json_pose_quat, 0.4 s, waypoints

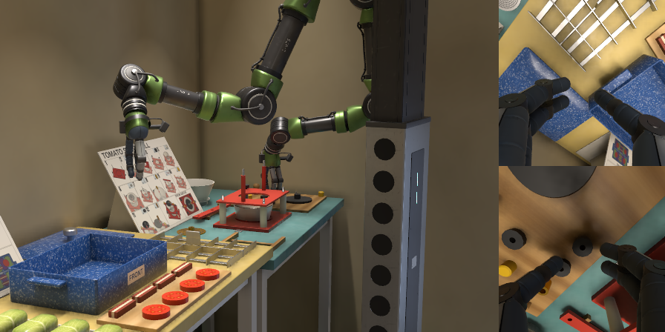R 407 -166 68, 0 0 -100, -83 56 -1, 42, tips 0 -30 146, 12 29 147, -12 29 147. L 353 631 253, 0 0 -100, -79 61 0, 27, tips 0 23 145, 12 -21 147, -12 -21 147. Base. Camera -733 1902 536, 50 -85 -16, -86 -51 0
{"right": {"position": [0.407, -0.166, 0.068], "rotation": [0.002, -0.469, 0.883, -0.002], "gripper": 0.042, "thumb": [0.000, -0.030, 0.146], "index": [0.012, 0.029, 0.147], "middle": [-0.012, 0.029, 0.147]}, "left": {"position": [0.353, 0.631, 0.253], "rotation": [0.002, -0.439, 0.898, 0.001], "gripper": 0.027, "thumb": [0.000, 0.023, 0.145], "index": [0.012, -0.021, 0.147], "middle": [-0.012, -0.021, 0.147]}, "base": [0.000, 0.000, 0.000]}

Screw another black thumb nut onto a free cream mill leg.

{"right": {"position": [0.407, -0.166, 0.030], "rotation": [0.000, -0.473, 0.881, 0.001], "gripper": 0.034, "thumb": [0.000, -0.027, 0.146], "index": [0.012, 0.025, 0.147], "middle": [-0.012, 0.025, 0.147]}, "left": {"thumb": [0.000, 0.022, 0.146]}}
